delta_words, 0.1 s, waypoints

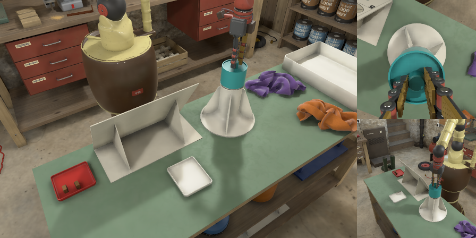R 211 555 914, 0 100 0, 51 0 86, 26. Camera 1637, -1 68 73, 100 2 0

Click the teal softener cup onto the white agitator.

R down 5 away 1 close 26
